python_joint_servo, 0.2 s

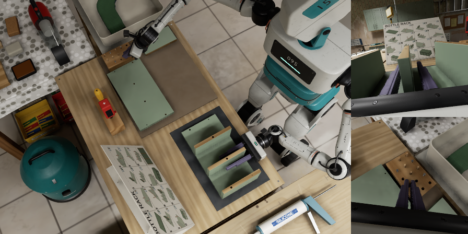R joints 81 76 -94 83 55 -65 -105, 516 -646 64, 31 -48 -82, -84 -55 0, 6. L joints 50 34 -103 107 -51 -75 -69, 536 66 61, 98 -21 0, -21 -98 0, 44. Torso joints 330. Base. Camera 937 314 1628, -22 -32 -92, -75 66 -5
right.servo_j([1.421, 1.332, -1.633, 1.449, 0.960, -1.138, -1.836])
right.gripper.move(0.006)
left.servo_j([0.870, 0.587, -1.805, 1.874, -0.888, -1.312, -1.209])
left.gripper.move(0.044)
torso.move(0.330)
base.move(0.000, 0.000, 0.000)

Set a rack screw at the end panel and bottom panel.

right.gripper.move(0.000)
left.servo_j([0.870, 0.587, -1.804, 1.874, -0.888, -1.310, -1.209])
left.gripper.move(0.004)
base.move(0.000, 0.000, -0.001)
